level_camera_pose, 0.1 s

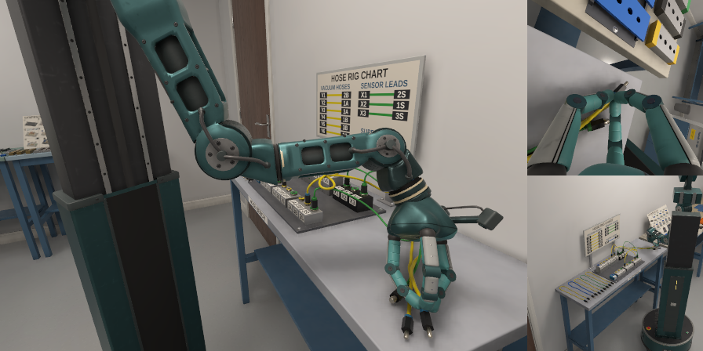R 222 312 327, -17 79 -60, -94 -31 -15, 1, tips 0 -11 152, 6 4 149, -8 4 150. Base. Camera 1230, -2 30 95, 100 6 0
R556578332483579440406469485001t500500500i500500500m500500500 B500500500

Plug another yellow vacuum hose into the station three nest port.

R556581332484579440406469485000t500506497i497498498m504498498
